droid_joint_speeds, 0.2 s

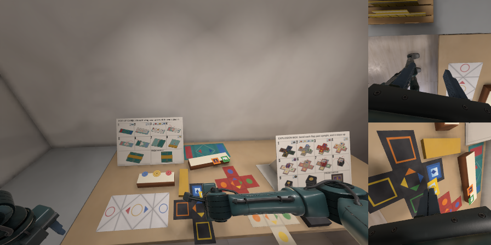R joints 55 39 -94 121 19 -83 0, 410 -118 886, 55 -2 -83, 83 1 55, 0. L joints 84 97 -109 131 -106 71 112, 271 382 942, 0 -1 -100, 96 -26 0, 65. Torso joints 479. Base. Camera 120 -6 1432, 86 -6 -50, -6 -100 0

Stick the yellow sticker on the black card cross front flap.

[-0.32, -0.18, -0.12, 0.29, -0.14, -0.44, 0.33, 1.00, 0.00, 0.00, 0.00, 0.00, 0.00, 0.00, 0.00, 0.41, 0.000, 0.000, 0.000, 0.00]
